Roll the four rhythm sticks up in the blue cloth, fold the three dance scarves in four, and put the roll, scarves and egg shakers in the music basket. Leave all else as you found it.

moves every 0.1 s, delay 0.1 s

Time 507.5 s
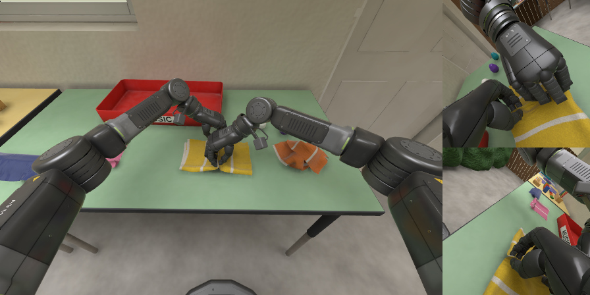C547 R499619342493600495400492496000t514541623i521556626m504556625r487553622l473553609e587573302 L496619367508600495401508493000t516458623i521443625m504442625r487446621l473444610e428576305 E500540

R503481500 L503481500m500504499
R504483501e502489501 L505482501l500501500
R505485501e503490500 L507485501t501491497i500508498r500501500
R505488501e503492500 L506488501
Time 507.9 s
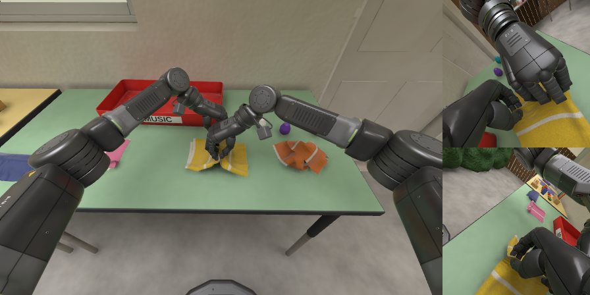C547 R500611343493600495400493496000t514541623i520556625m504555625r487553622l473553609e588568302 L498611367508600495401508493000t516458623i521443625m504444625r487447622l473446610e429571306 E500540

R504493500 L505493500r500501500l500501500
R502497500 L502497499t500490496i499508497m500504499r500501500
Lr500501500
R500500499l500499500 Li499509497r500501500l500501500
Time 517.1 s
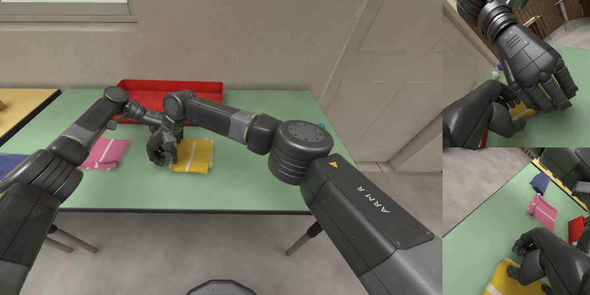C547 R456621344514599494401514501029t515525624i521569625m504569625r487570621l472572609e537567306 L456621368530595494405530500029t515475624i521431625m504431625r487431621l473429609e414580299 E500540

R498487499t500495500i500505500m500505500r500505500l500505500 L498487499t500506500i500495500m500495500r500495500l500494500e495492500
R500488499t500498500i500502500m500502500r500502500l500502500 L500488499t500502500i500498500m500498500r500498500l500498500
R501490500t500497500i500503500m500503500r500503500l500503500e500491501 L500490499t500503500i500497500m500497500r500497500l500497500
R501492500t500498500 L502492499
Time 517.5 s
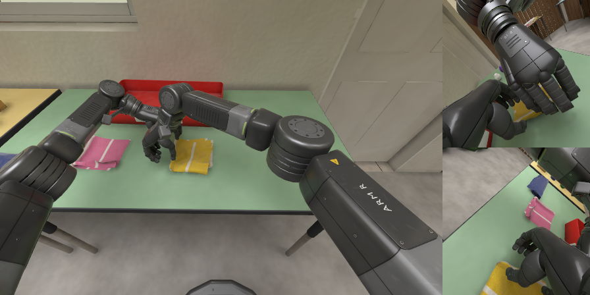C547 R455616344514599495401514501039t515520624i521574625m504574625r487574621l472576609e536564306 L455616368530595494405530500038t515480624i521426625m504426625r487426622l472424609e412577299 E500540

R501495499 L501495499
hold
hold
hold
R509498498500503501500 L501498499500496501500
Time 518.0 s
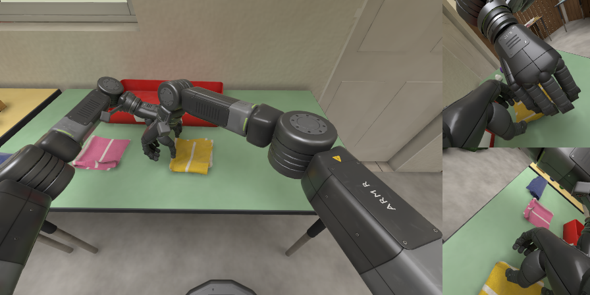C547 R455614344514599495401514501041t515519624i521575625m504575625r487576621l472577609e536562306 L455614368530595494405530500041t515481624i521425625m504425625r487425622l472423609e411576299 E500540

R517495497500506501500 L501496499500492502500
R527493496501510502500 L502494498499489503500
R530492495501512503500 L504492498499487504500
R535491494501513503500e550491504 L505492497499484504500
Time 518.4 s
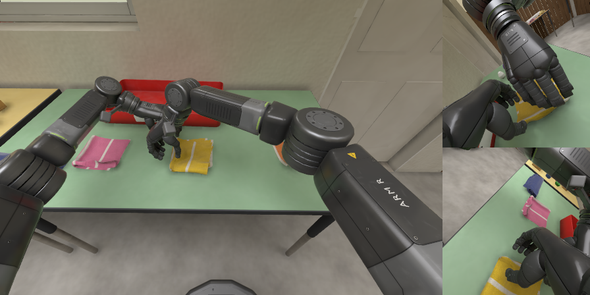C547 R460613343512599494401513509041t515519624i521575625m504575625r487576621l472577609e546561308 L455613368528596496404527491041t515481624i521425625m504425625r487425622l472423609e407577296 E500540

R536491494500514503500e548489500 L506492497499483504500
R537491494500515503500 L506492497499483504500
R538492495501515503500 L508492498499483504500
R538494495501514503500 L508494498499483505500
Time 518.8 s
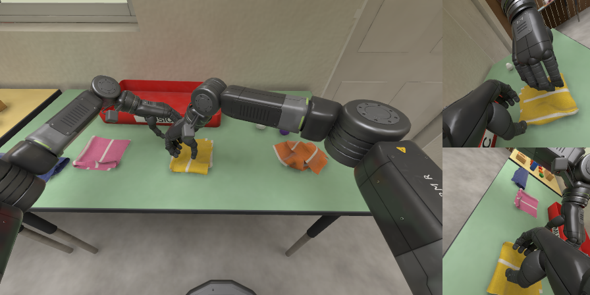C547 R474609342507600493404508528041t515519624i521575625m504575625r487576621l472577609e566557309 L457610368522597500407521469041t515481624i521425625m504425625r487425622l472423609e399577291 E500540

R537494496501514503500 L509494498499482505500e488490494
R537496495500514502500 L509495498499482504500e490489496
R536498496500513502500 L510497498499483503500
R536499496500513501500e535493486 L511497498498483502500
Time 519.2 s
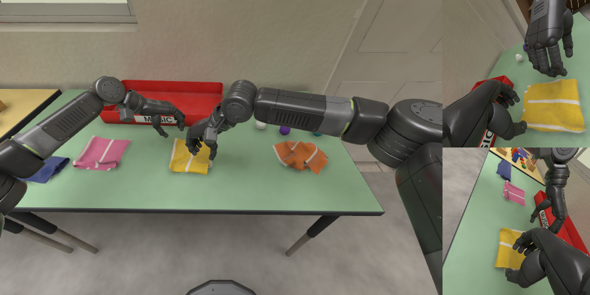C547 R489607340501600494412504547041t515519624i521575625m504575625r487576621l472577609e583555305 L460608368515599503416515447041t515481624i521425625m504425625r487425622l472423609e394574288 E500540

R536499497501512501500 L514497497498482501500
R535498496501511500500 L516498497498482501500
R536499496500511500500 L519499498498482501500
R535499497500511500500 L522499498498482501500
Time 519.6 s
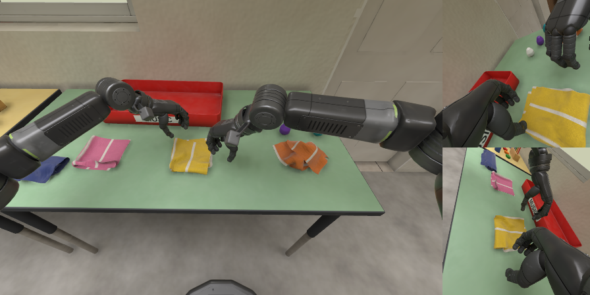C547 R505606339499600495422502563041t515519624i521575625m504575625r487576621l472577609e600553298 L466606367512599504434511426041t515481624i521425625m504425625r487425622l472423609e394571289 E500540

R535500497501511500500 L524498498498482501500
R535500496501511500500e527497480 L527498497498482501500
R536500497501511501500 L528498497498482501500
R535499497500511501500 L530498497498482501500e524495517
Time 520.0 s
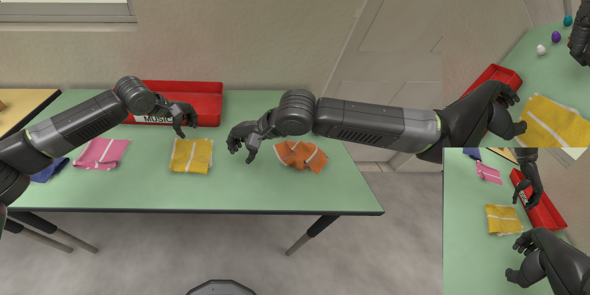C547 R517606338497600496432501573041t515519624i521575625m504575625r487576621l472577609e608553292 L474606367510599504452508413041t515481624i521425625m504425625r487425622l473423609e398570293 E500540

R534500497500511500500 L532499498498482501500e528495518
R534500497501511500500 L534500498498482501500
R534500498501511500500 L534500498498483502500
R532500498500511501500 L533499497499484502500
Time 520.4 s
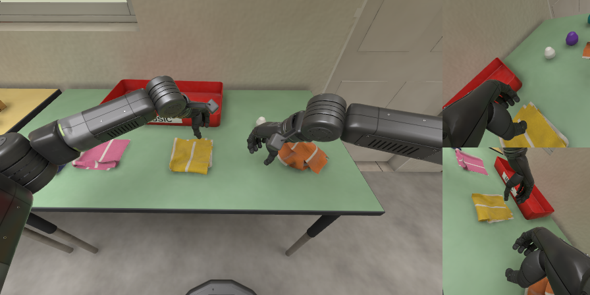C547 R531605337496600498444500583041t515519624i521575625m504575625r487576621l472577609e618553283 L487605366508600503475505403041t515481624i521425625m504425625r487425622l473423609e409568300 E500540

R528500498500510500500 L531499497499485501500
R522500498501507500500 L525500498499488501500
R516500498501505500500 L519500498499492501500
R509500499500503500500 L511500498499495500500
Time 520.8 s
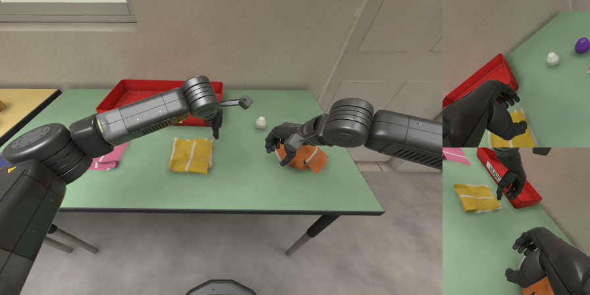C547 R544605337495600499456498590041t515519624i521575625m504575625r487576621l472577609e625554273 L500605365505600502497502400041t515481624i521425625m504425625r487425622l473423609e426568306 E500540

L504500499
hold
hold
hold
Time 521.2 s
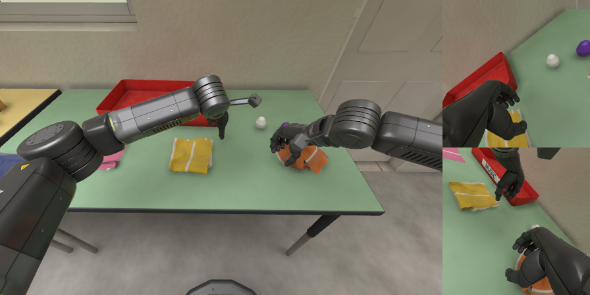C547 R545605337495600499458499591041t515519624i521575625m504575625r487576621l472577609e625554273 L502605365505600501500501400041t515481624i521425625m504425625r487425622l473423609e427568306 E500540

hold
hold
R498500499 L498501499
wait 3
B500499500
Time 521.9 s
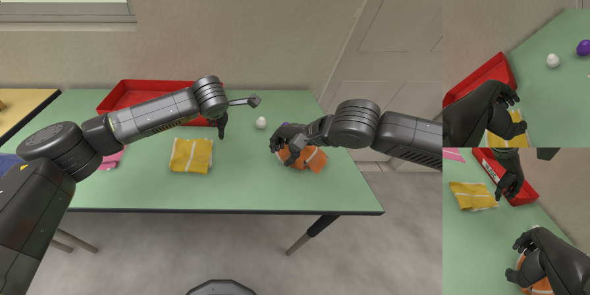C547 R545605337495600499458499591041t515519624i521575625m504575625r487576621l472577609e625554273 L501605365505600501500501400041t515481624i521425625m504425625r487425622l473423609e427568306 E500540

B500493500
B500482500
B500469500
L503500499 B500457500
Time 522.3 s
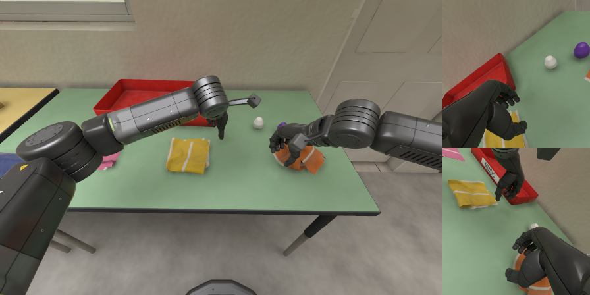C547 R545605337495600499458499591041t515519624i521575625m504575625r487576621l472577609e625554273 L502605365506600501500501400041t515481624i521425625m504425625r487425622l472423609e426568306 E500540

B500449500
B500445500
B500445500
B500449500
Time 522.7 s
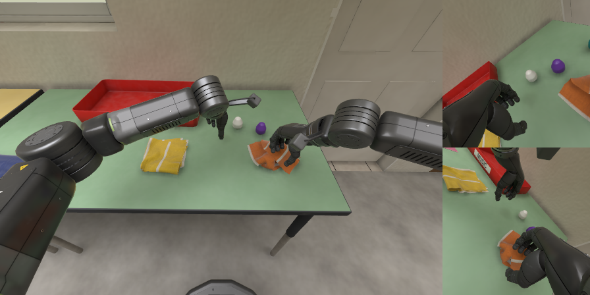C547 R545605337495600499458499591041t515519624i521575625m504575625r487576621l472577609e622554273 L501605365505600501499501400041t515481624i521425625m504425625r487425622l473423609e423568306 E500540

B500456500
B500464500
B500475500
B500489500
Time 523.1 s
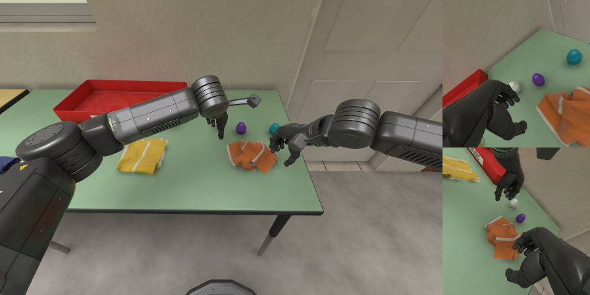C547 R545605337494600499458499591041t515519624i521575625m504575625r487576621l472577609e623554273 L501605365505600501500501400041t515481624i521425625m504425625r487425622l473423609e425568306 E500540

hold
hold
hold
hold
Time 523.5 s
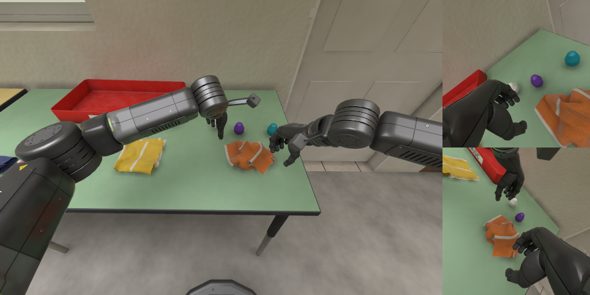C547 R545605337495600499458499591041t515519624i521575625m504575625r487576621l472577609e625554273 L501605365505600501500501400041t515481624i521425625m504425625r487425622l473423609e427568306 E500540

hold
hold
hold
R499500500500504500500 L497500499
R499500500500508500500t500501500r500499500l500499500 L494500499500499500500
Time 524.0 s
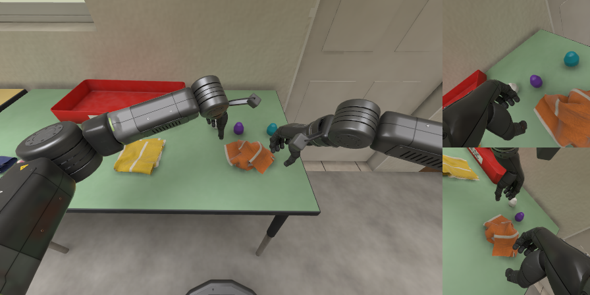C547 R545605337495600499458499591041t515519624i521575625m504575625r487576621l472577609e625554273 L501605365505600501500501400041t515481624i521425625m504425625r487425622l473423609e427568306 E500540

R498501500500512500500i500499500m500499500 L491500500500498500500
R498502501501515500500i500498500m500498500r500498500 L489500500500498500500
R498502502501517500500t500504500m500499500l500499500 L488500500500498500500
R498503502500518500500t500501500i500498500m500498500r500498500l500499500 L488500500500498500500
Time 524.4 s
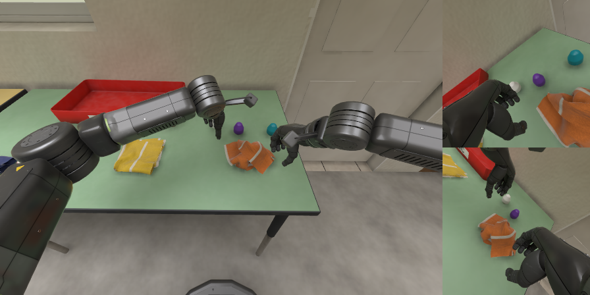C547 R545605337494600500472498596040t515520624i521574625m504574625r487575621l472576609e624554275 L498605365505600501501501400041t515481624i521425625m504425625r487425622l473423609e425568306 E500540

R497504502500519500500t500503500m500499500 L489500500501498500500
R497504502500519499500t501507499i500496500m500498500l500498500 L489500500501498500500
R496504502500518499500t500501500i500499500m500500501e487499516 L490501499500497500500
R496505502500518500500t500505499i500497499m500498500r500499500e485499516 L490501499i500501500m500501500r500501500l500501500
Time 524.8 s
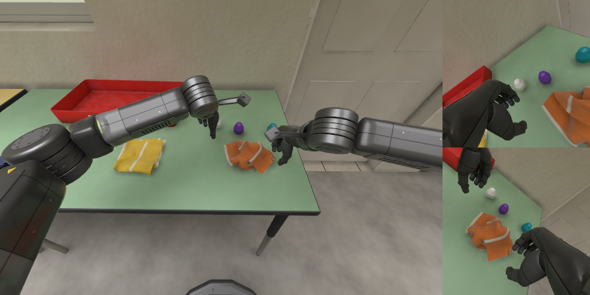C547 R544607339495600502502499600032t515525624i521571625m504572625r487573621l472575609e618555282 L493605366505600502505502400041t515481624i521425625m504425625r487425622l473423609e421568305 E500540

R496506502501519500500t499497501i500501500 L491500500500498500500
R495506503501519500500m500499499r500499500l500499500 L491500500500498500500t500499500i500499500m501500500
R495507504500519499500i500501501m500499500 L491501499500497500500i500501500m500501500
R494508505500519499500t501500500m500501500r500499500 L491501499500497500500i501500500m500500501
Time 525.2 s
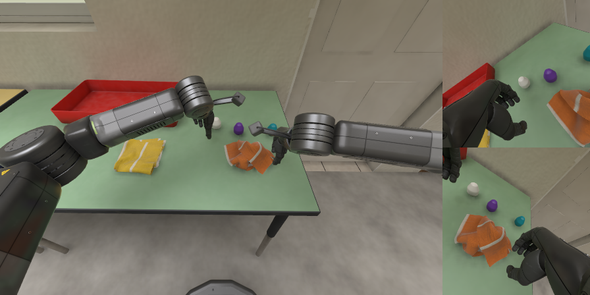C547 R542609340495600503524498597032t515524624i521571625m504571625r487572621l472574609e613556287 L490605366505600502508502400040t515481624i521426625m504426625r487425622l472424609e419569304 E500540

R492509504500518500500t500501500i500499500m500499501 L491501500500497500500t501495500i500503500m500501500
R491510505500518500500i500499500r500499500l500499500e477504518 L491501500500497500500t501500500i500499500r500501500
R492512505500519500500 L492501500500497500500i500501500
R493513504500519500500i500499500m500499500r500499500 L493500500500497500500t500502500
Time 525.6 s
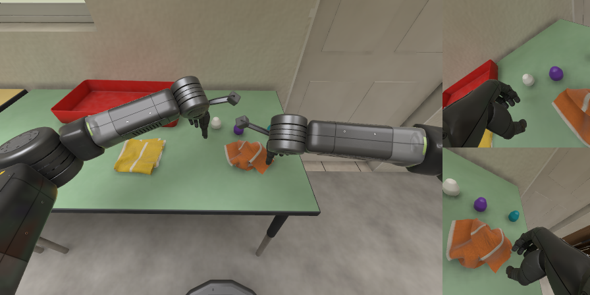C547 R540612342496600504549498587032t515524625i521570626m504571626r487571621l472573609e605558294 L487606366505600502512502401036t515478624i521427625m504427625r487426622l472424609e417569303 E500540

R494514503500517500500 L495500500500497500500
R496515502500515499500 L497500499500497500500
R498517500500510499500
R500517499
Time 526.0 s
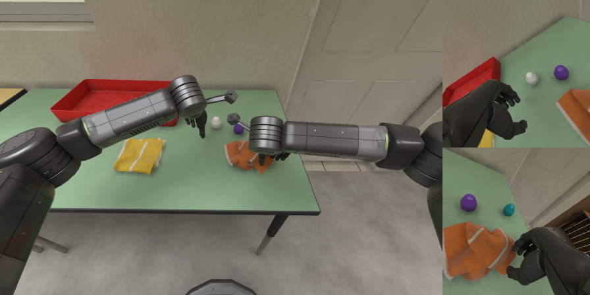C547 R537618344498600505570498571031t515524625i521570626m504570626r487570621l472573609e595563300 L484605366505600502517501401038t515480624i521427625m504427625r487426622l472424609e417569303 E500540

R500516499
R500513499
R500510499
R500507499
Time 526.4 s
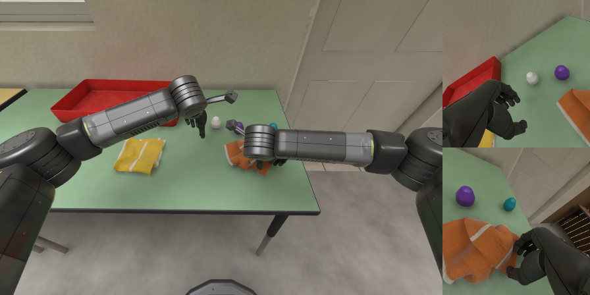C547 R537624344498600505571498570031t515524625i521570626m504570626r487570621l472573609e595566300 L484605366505600502517501401038t515480624i521427625m504427625r487426622l472424609e417569303 E500540

R500504499
R500503499
Re500497500
hold
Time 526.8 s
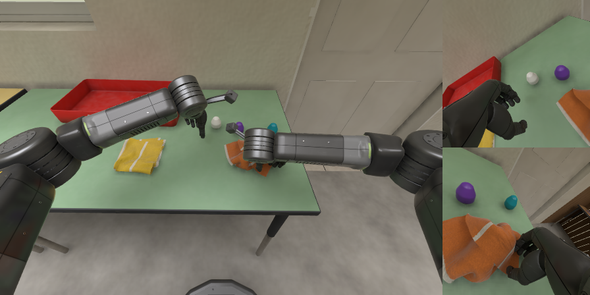C547 R537626344498600505571498570031t515524625i521570626m504570626r487570621l472573609e594567300 L485605366505600502517501401038t515480624i521427625m504427625r487426622l472424609e417569303 E500540

R499499500
hold
hold
hold
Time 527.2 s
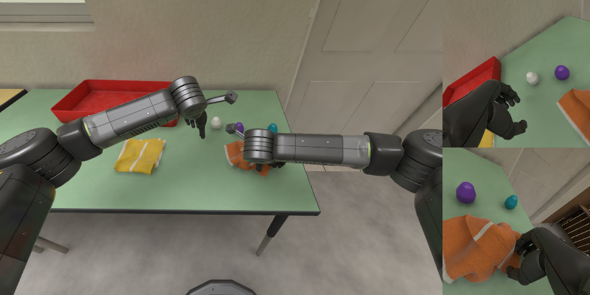C547 R537626344498600505571498570031t515524625i521570626m504570626r487570621l472573609e594566300 L485606366505600502517501401038t515480624i521427625m504427625r487426622l472424609e417569303 E500540

R500501499
R500503499
R500505499
R500505499
R500504499
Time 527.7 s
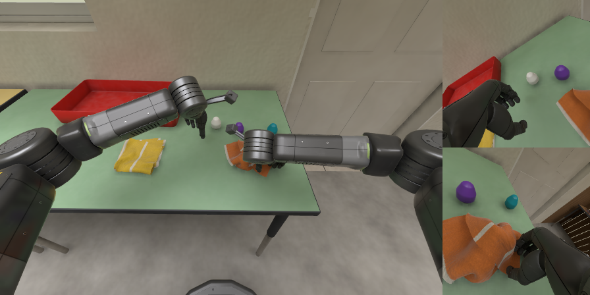C547 R537627344498600505571498570031t515524625i521570626m504570626r487570621l472573609e594567300 L485606366505600502516501401038t515480624i521427625m504427625r487426622l472424609e417569303 E500540

R500505499
R500505499500500500500t501500500
R501504499
hold
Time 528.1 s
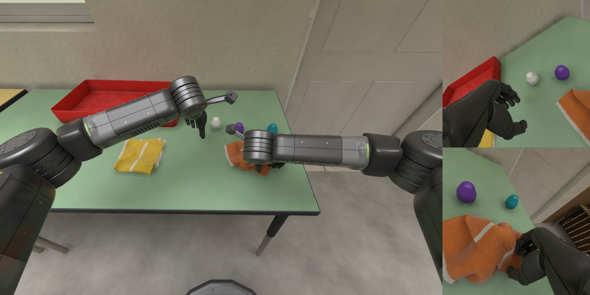C547 R537627345498600505571498570030t514524624i521570626m504570626r487570621l472573609e594567300 L485606366505600502517501401038t515480624i521427625m504427625r487426622l472424609e417569303 E500540

hold
R500504499t501502500i500498500m500498500r500499500l501498500
Rt501504499i500497499r500494500l501493500
Rt501507499i500496499m500498499r500493500
R500504499501500499500l500495500
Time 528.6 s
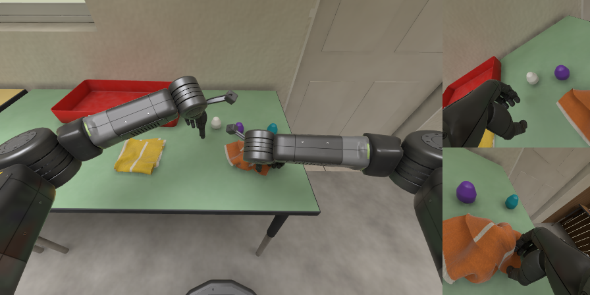C547 R537627345497600505571498570028t515525624i521568625m504568625r487569621l473570609e594567300 L485606366505600502517501401038t515480624i521427625m504427625r487426622l472424609e417569303 E500540

hold
R500503498501500499500l500499500
R501504498i500499500m500499500l500499500
R501504499501500499500t500502500r500499500
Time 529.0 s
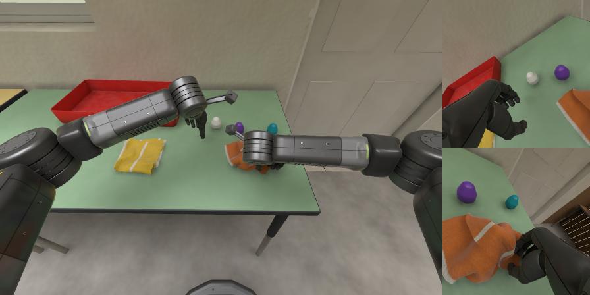C547 R537627345498600506571497570021t515530623i521566625m504567624r487563621l473565609e594567300 L485606366505600502517501401038t515480624i521427625m504427625r487426622l472424609e417569303 E500540

R501504499i500499500l500499500
Ri500498500m500499500l500499500
R501504499500500499500r500499500
Rt500501500m500499500l500499500
Ri500499500m500499500r500499500l500499500
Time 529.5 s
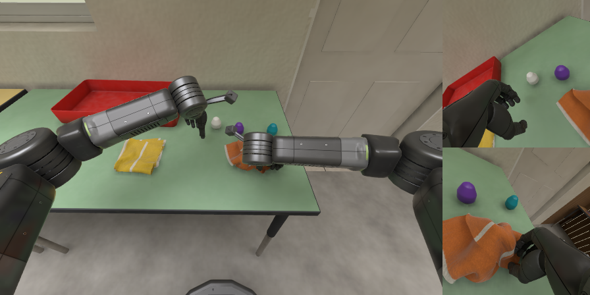C547 R537627345499600507571496570017t516532623i521564625m504565624r487561621l472564609e594567300 L485606366505600502517501401038t515480624i521427625m504427625r487426622l472424609e417569303 E500540

Rt500502500i500499500
Rt500504499i500497499m500498500r500499500l500499500
R500504499500500499500t500508498i500495499m500497500l500499500
R500503498501500498500t500508498r500499500
Rm500498500r500498500l500499500
R500503498501500499500t500504499i500497499m500498500l500498500
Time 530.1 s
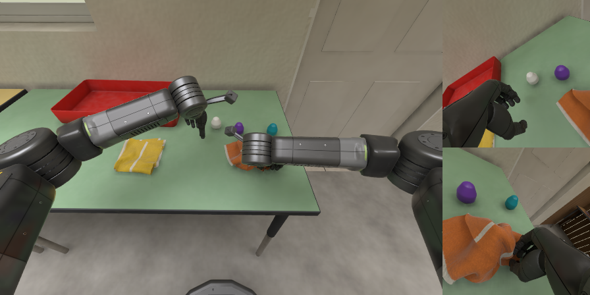C547 R537628344500600508571495570006t516539621i521559624m504562624r487560621l472562609e593567300 L485606366505600502517501401038t515480624i521427625m504427625r487426622l472424609e417569303 E500540

Rr500498500
R500503499501500499500t500502500i500497500l500498500
Rr500499500
Rt500502500m500499501r500499500l500499500
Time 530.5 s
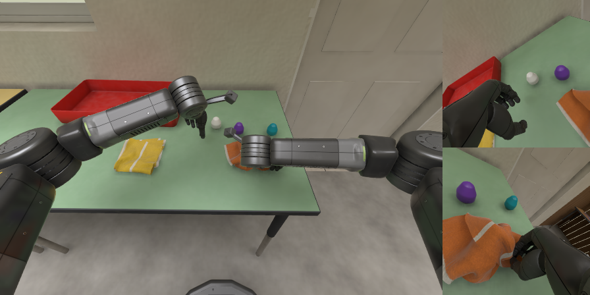C547 R537628345501600509571493570002t516542621i521557623m504560623r487558621l472560609e593567300 L485606366505600502517501401038t515480624i521427625m504427625r487426622l472424609e417569303 E500540

Rt500503499i500498499m500498500r500498500l500498500
Ri500497499r500498500l500498500
R500504498
hold
hold
Rt500504499
R500503498m500499500
Ri500497499
R500502499i500496499m500498500r500499500l500499500
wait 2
Rt500505498r500499500
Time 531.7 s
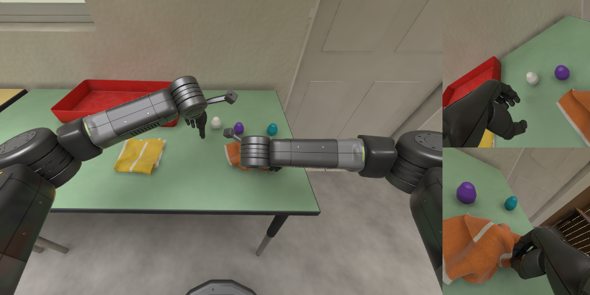C547 R537628345502600509571492570000t516543621i521556624m504557624r488554621l472556609e593567301 L485606366505600502517501401038t515480624i521427625m504427625r487426622l472424609e417569303 E500540

Rm500498500l500499500
hold
R500500499
R500501499
R500502499i500495499
hold
R500501498r500499501
Rt501506499m500498500
Rr500499500l500499500
R500501499i499495498
Rt500506498i499494498m500497499r500498500l500498500
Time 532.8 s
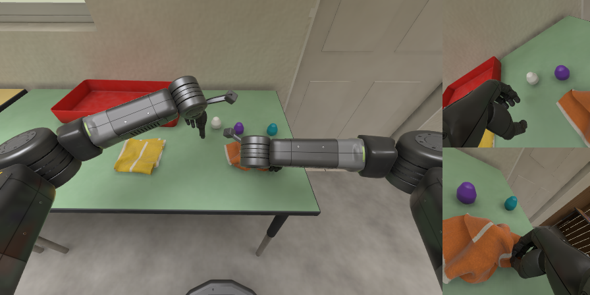C547 R537627344501600509571493570000t516544622i521556625m504556624r487553622l472554609e593567301 L485606366505600502517501401038t515480624i521427625m504427625r487426622l472424609e417569303 E500540

R500501499t500507497
hold
R501499499
R501498499
R500496499
R500494499
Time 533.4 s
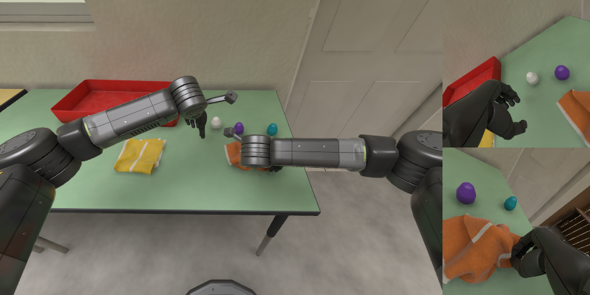C547 R537627344501600509571493570000t516544622i521556625m504556624r488552622l472554609e593567300 L485606366505600502517501401038t515480624i521427625m504427625r487426622l472424609e417569303 E500540

R500490499
R500486500
R500483500
R500481499500500499500
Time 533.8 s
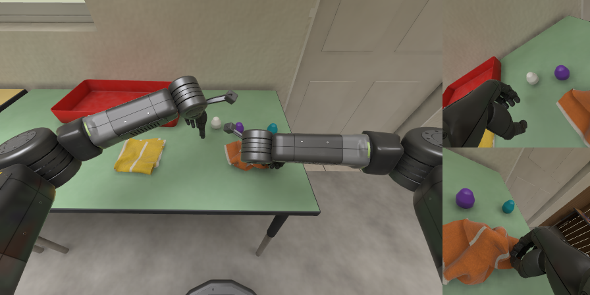C547 R537621344501600509571493570000t515544622i521556625m504556624r488552622l472554609e594565300 L485606366505600502517501401038t515480624i521427625m504427625r487426622l472424609e417569303 E500540

R501482498500498499500
R502486497500494500500
R509491494500489500500e518488491
R515493491500486500500t501505498e529490484
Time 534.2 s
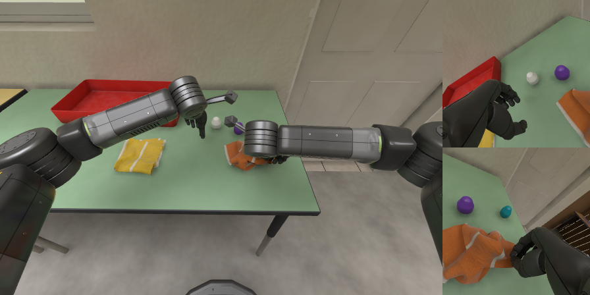C547 R539615343501600509565492575000t515545621i521554624m504555624r488552622l472554609e597561299 L485606366505600502517501401038t515480624i521427625m504427625r487426622l472424609e417569303 E500540

R521494487500485500500i500495498e534492478
R522495486500484501500e536494474
R522496487500483500500e535493472
R519496488500483500500
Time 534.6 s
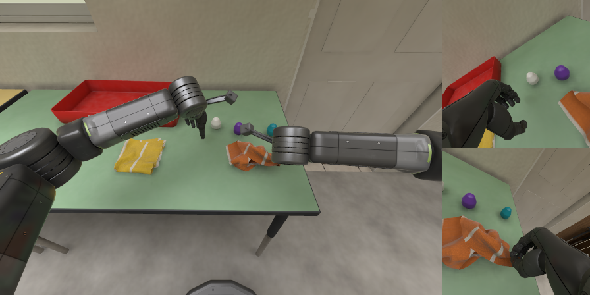C547 R547613339499600509547492588000t515545621i521554624m504555624r488552622l472554609e611558289 L484606366505600502516501401038t515480624i521427625m504427625r487426622l472424609e417569303 E500540

R516496490500484500500
R513496492500485500500
R510497494500487500500
R507498496500490500500
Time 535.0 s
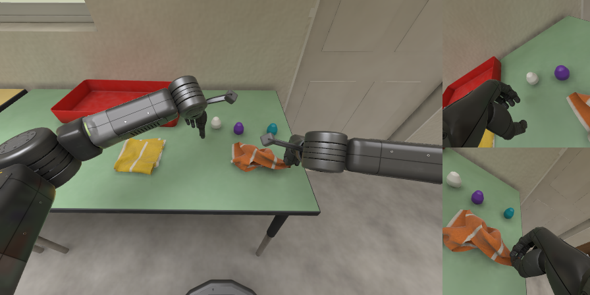C547 R553611336497600509527492596000t515545621i521554624m504555624r488552622l472554609e621557279 L484606366505600502516501401038t515480624i521427625m504427625r487426622l472424609e417569303 E500540

R504499497500494500500
hold
hold
hold
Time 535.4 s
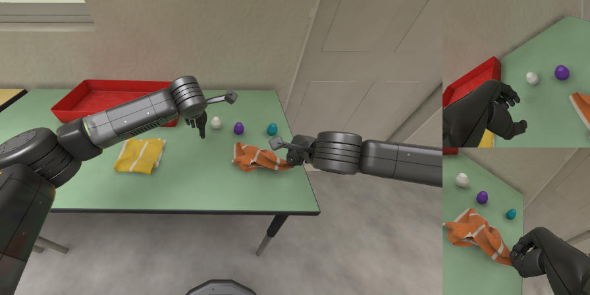C547 R554611335497600509522492597000t515545621i521554624m504555624r488552622l472554609e623556276 L484606366505600502517501401038t515480624i521427625m504427625r487426622l472424609e417569303 E500540

L501501499
L509501499501502500500t500499500l500501500
L518502499501504500500r500501500l500502500
L527504499500506500500t500495500i500502500m500501500
L532507499500507500500t500499500i500501500m500502500r500501500
